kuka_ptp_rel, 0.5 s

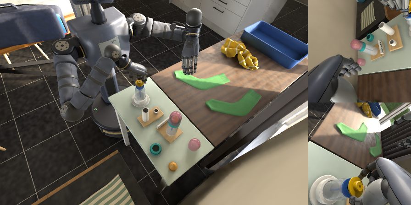R joints 76 23 -54 128 70 -94 20, 395 7 164, 22 -7 -97, 34 94 1, 25, tips 15 19 124, 15 74 125, 6 45 62, -10 42 56, -22 41 51. L joints 76 48 -33 108 82 -97 -17, 520 224 252, 30 16 -94, -47 88 0, 73, tips 15 -3 124, 21 -90 126, 4 -91 125, -12 -91 122, -28 -93 108. Torso joints 552. Base. Camera 868 -313 825, -41 38 -83, 62 78 5

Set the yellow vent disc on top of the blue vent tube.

R: PTP_REL {A1 -1.91, A2 1.13, A3 -0.40, A4 0.44, A5 -1.28, A6 1.54, A7 -0.87}
R: GRIP(10.1)
L: GRIP(72.8)
